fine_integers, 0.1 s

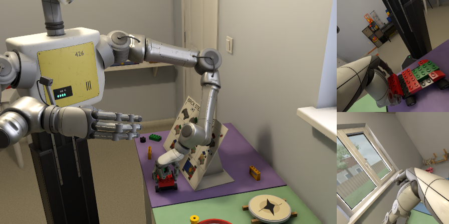R 636 -120 555, 22 94 -25, 97 -18 17, 104, tips 9 -10 133, 25 112 135, 7 113 135, -11 113 131. L 357 236 68, 0 -1 -100, 49 87 -1, 36, tips 13 -16 134, 19 -88 136, 7 -48 68, -11 -46 60. Base. Camera 1247 -518 879, -69 60 -40, 67 74 -4
63596,-12025,55463,-14962,-14191,-13311,10370,876,-995,13308,2490,11223,13492,653,11267,13535,-1139,11307,13135,35698,23600,6801,-7932,-30392,177,3633,1287,-1575,13392,1887,-8822,13565,715,-4834,6804,-1117,-4614,6046,0,0,0

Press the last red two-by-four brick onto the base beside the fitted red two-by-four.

63558,-12003,55486,-14956,-14197,-13324,10370,877,-993,13308,2491,11222,13493,654,11266,13535,-1140,11305,13136,35095,24101,7601,-7890,-30841,403,2107,2287,-5674,12191,2062,-4707,12348,719,-4785,6846,-1114,-4535,6098,1,-2,3
